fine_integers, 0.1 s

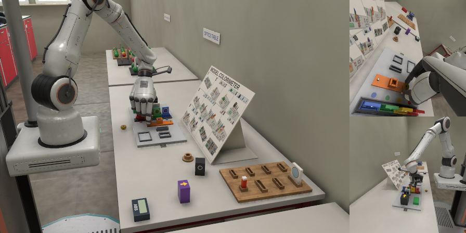R 406 211 42, -1 0 -100, -26 -96 0, 8, tips 21 46 176, 22 88 177, 9 64 89, -15 61 80, -31 59 72. Base. Camera 245 -1022 592, 21 89 -40, 97 -23 -1
40633,21098,4212,31118,-4175,-125,836,2099,4589,17610,2213,8750,17736,883,6358,8928,-1463,6091,7969,-3112,5920,7247,0,0,0

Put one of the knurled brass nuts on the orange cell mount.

40661,21073,4243,31127,-4151,-135,0,2198,4983,17513,2312,8355,17640,883,6358,9128,-1463,6091,8069,-3112,5920,7347,3,-13,-1
